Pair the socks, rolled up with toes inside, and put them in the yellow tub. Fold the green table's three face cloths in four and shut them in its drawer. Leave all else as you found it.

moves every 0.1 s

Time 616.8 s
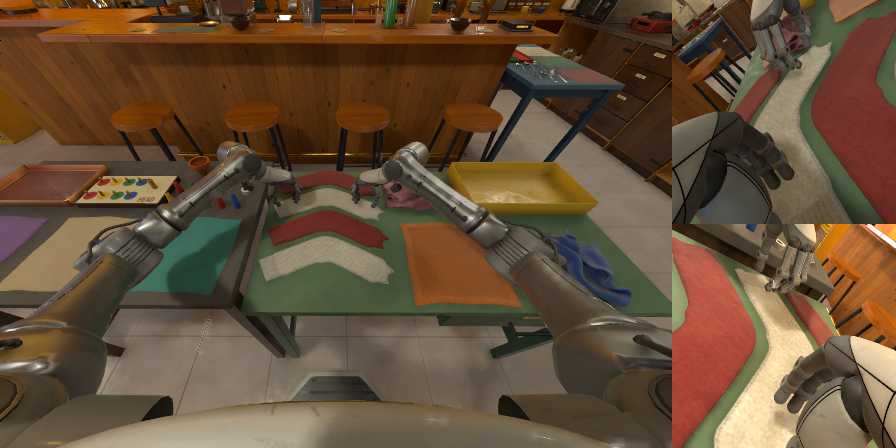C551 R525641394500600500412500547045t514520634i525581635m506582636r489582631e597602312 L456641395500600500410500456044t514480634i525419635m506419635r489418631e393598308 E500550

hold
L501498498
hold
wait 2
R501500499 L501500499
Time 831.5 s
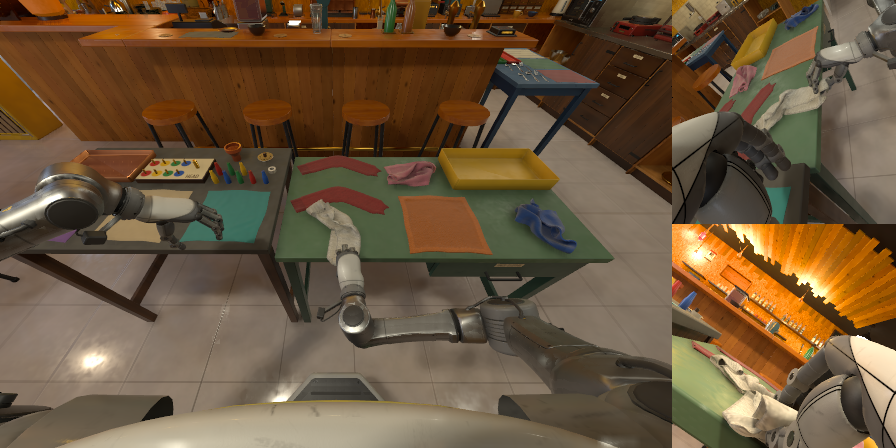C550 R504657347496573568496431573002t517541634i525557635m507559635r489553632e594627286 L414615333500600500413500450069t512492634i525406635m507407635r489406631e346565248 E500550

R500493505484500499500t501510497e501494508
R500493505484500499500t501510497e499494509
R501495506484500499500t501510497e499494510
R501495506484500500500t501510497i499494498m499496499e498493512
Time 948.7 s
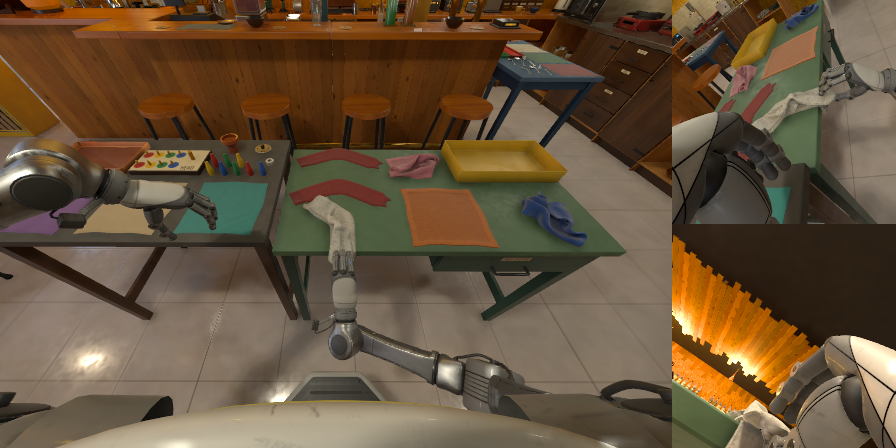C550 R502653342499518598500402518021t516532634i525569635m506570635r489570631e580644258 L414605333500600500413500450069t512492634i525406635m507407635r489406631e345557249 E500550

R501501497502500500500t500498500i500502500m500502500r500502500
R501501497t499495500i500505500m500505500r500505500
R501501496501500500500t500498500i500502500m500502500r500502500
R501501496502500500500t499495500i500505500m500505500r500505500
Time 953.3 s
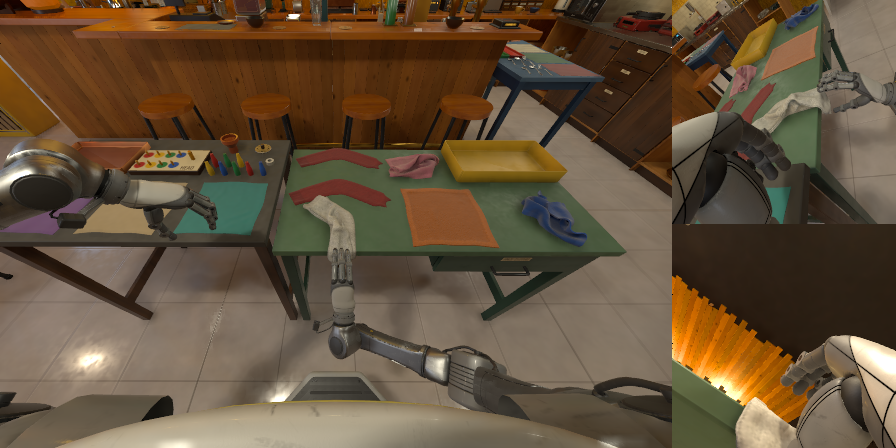C550 R501658343499503600500400503095t510495634i525607635m507606635r489607631e573644263 L414605333500600500413500450069t512492634i525406635m507407635r489406631e345557249 E500550

R501499519501500500500t500500499i500499500m499500500
R501499518501500501500t500503500i500498500m500499500
R501499515t500499500i500501500r500499500
R500498512501500500500i500501500
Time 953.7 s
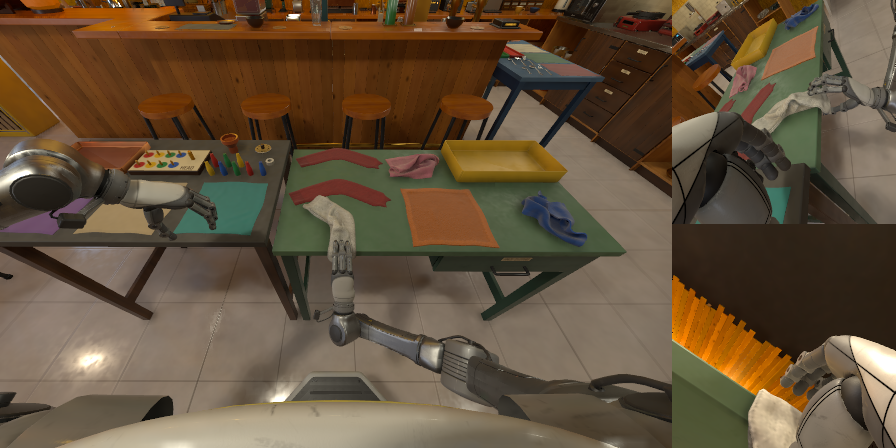C551 R501658351499501600501400501092t510497634i525605636m507606635r489607631e571643268 L414605333500600500413500450069t512492634i525406635m507407635r489406631e345557249 E500550

R501498509t500499500i500500499
R501498506501501500500i500499500
R501499503501501500500t500501500i500499500m500498500r500498500
R501498501501500500500t500502500i500498500m499500500r500496500
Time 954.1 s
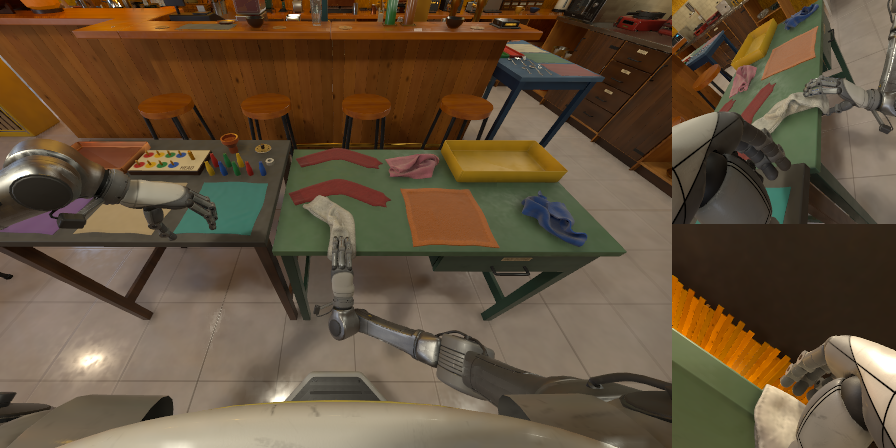C550 R501658354500500600500400500092t510497634i525605635m507605635r489606631e569642270 L414605333500600500413500450069t512492634i525406635m507407635r489406631e345557249 E500550

R501497499t500504501i500495501m500499500r500493500
R501497498t500500499i500499500m500499500r500499500
R501497497t500503500i500497500m500495500r500498500
R501497496i500497500m500495500r500496500
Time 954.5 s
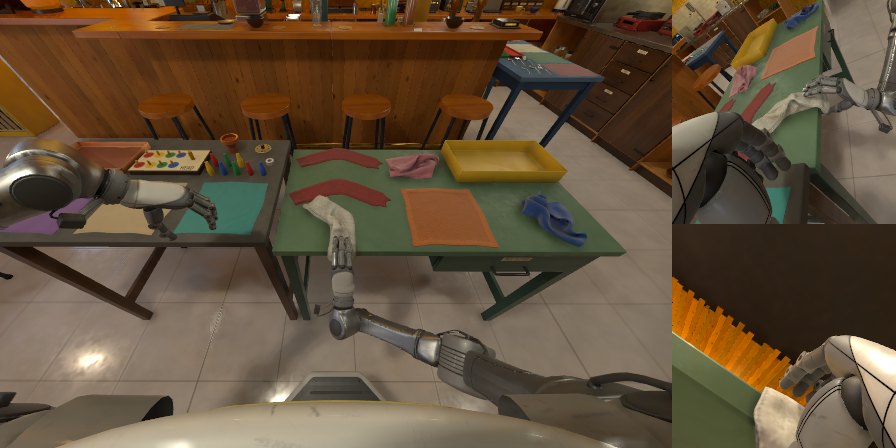C550 R501657354500500600500400500087t510499634i525602636m506603635r489602631e570642270 L414605333500600500413500450069t512492634i525406635m507407635r489406631e345557249 E500550

R501497496t501505500i500495500m500495500
R501497496i500495500m500495500r500495500
R501497496t501504500i500496500m500495500r500495500
R501498494t501504500i500496500m500495500r500495500
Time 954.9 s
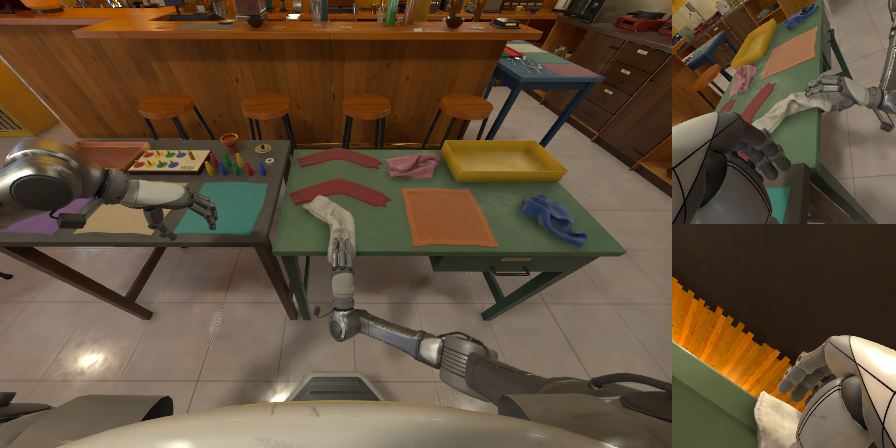C550 R501656352500500600500400500075t511504634i525596636m506596635r489595631e571642269 L414605333500600500413500450069t512492634i525406635m507407635r489406631e345557249 E500550

R501498492499500500500t501506500i500495500m500495500r500495500
R500498490498500500500t501504500m500495500r500495500
R500497489t501505500i500495500m500495500r500495500
R501498489499500500500t501504500i500495500m500495500r500495500
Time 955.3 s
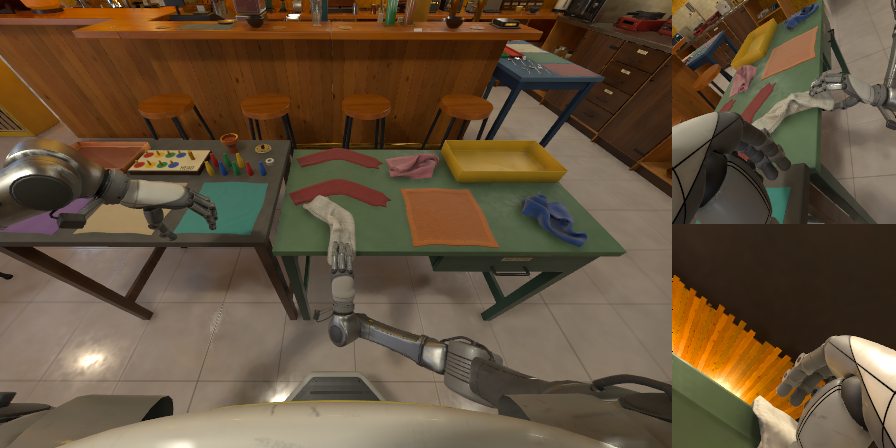C550 R501655349500502600500400502064t512510634i525590636m506590635r489588631e573643267 L414605333500600500413500450069t512492634i525406635m507407635r489406631e345557249 E500550

R501498491499500501500t501506500i500495500m500495500r500495500
R501498493498500500500i500495500m500495500r500496500
R501497494498500500500t501505500i500495500m500495500r500495500
R501496495498500500500t501504500i500495500m500495500r500496500
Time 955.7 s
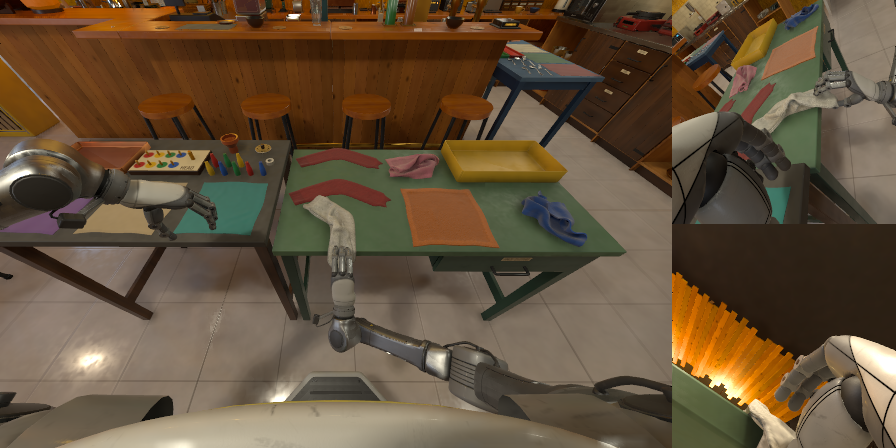C550 R501655346500504600500400504052t513516634i525584636m506584635r489583631e575643264 L414605333500600500413500450069t512492634i525406635m507407635r489406631e345557249 E500550

R500496495498500500500t501505500i500495500m500495500r500495500
R500496496498500500500i500495500m500495500r500496500
R501496497498500500500t501505500i500495500m500495500r500495500
R501495497498500500500i500494500m500495500r500496500
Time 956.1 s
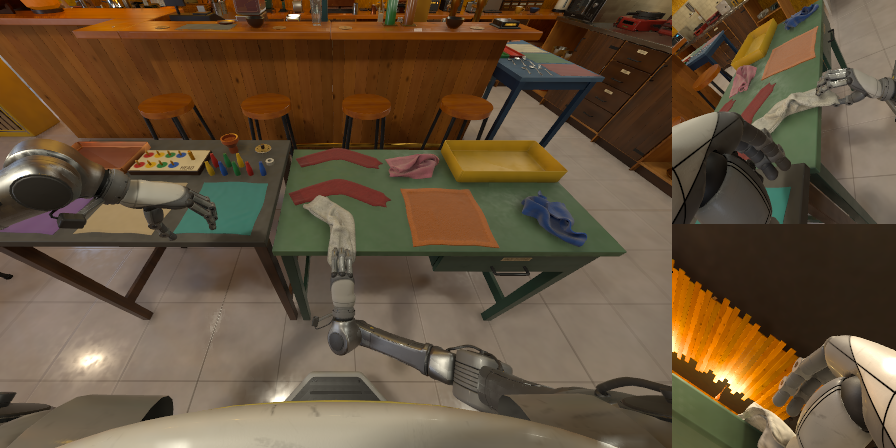C550 R501654345500508600500400508040t514521634i525577636m506577635r489577631e576643263 L414605333500600500413500450069t512492634i525406635m507407635r489406631e345557249 E500550

R501496497498500501500t501505500i500494500m500495500r500495500
R501497498498500501500i500495500m500495500r500496500
R501498498498500500500t501505500i500495500m500495500r500495500
R501498498498500500500t501507500i500496500m500495500r500496500
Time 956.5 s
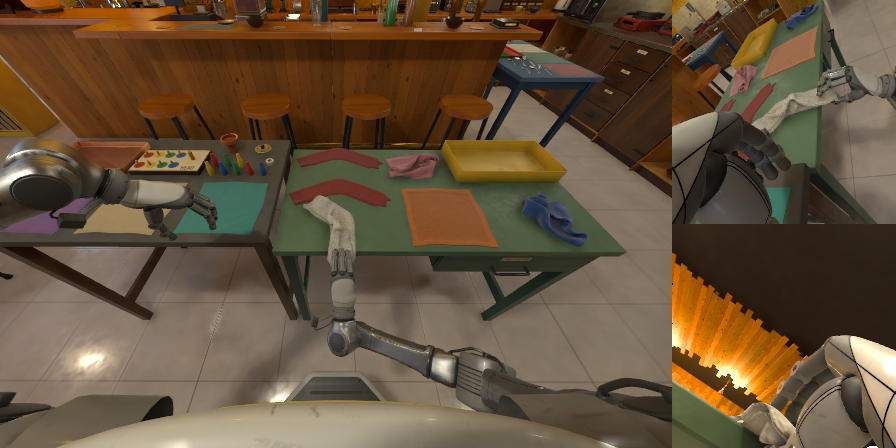C550 R501653344500511599500401511028t515526634i525570636m506571635r489571631e578644261 L414605333500600500413500450069t512492634i525406635m507407635r489406631e345557249 E500550

R501499498498500500500t501505500i500495500m500495500r500495500
R501499499498500500500t501504500i500496500m500495500r500496500
R501500499498500500500t501504501i500495500m500495500r500495500
Rt501507501i500496500m500496500r500495500
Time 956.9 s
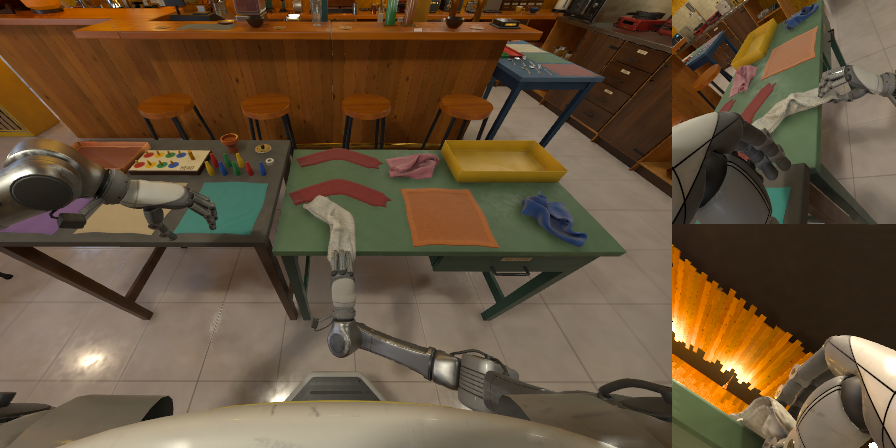C550 R501653344500514599500401514016t515532634i525565636m506564636r489566631e578644260 L414605333500600500413500450069t512492634i525406635m507407635r489406631e345557249 E500550

R501500499499500500500t501504500i500495500m500496500r500495500
R501500499498500500500t501506500m500497500
Rt500504499i500498499m500499499r500496500
Rt501509498i499496498m500498499r500494500
